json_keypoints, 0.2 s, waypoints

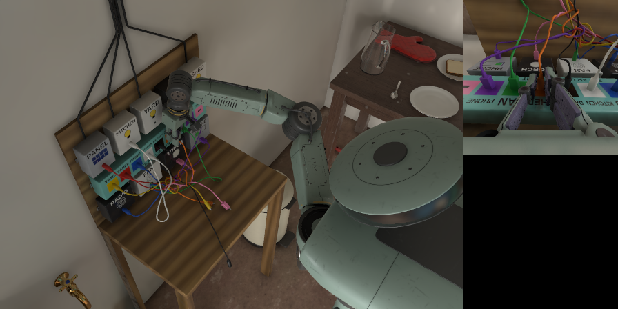R 803 -84 204, 21 0 -98, -1 100 -1, 14. Base. Camera 81 568 1250, 39 -51 -77, -80 -60 0
{"arm": {"points": [778.2, -83.8, 321.3, 803.0, -101.6, 204.0, 802.7, -67.2, 203.8]}, "base": [0.0, 0.0, 0.000]}

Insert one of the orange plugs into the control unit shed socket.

{"arm": {"points": [768.0, -82.6, 335.6, 793.5, -104.2, 218.4, 793.2, -61.7, 218.2]}, "base": [-0.5, 0.2, 0.000]}
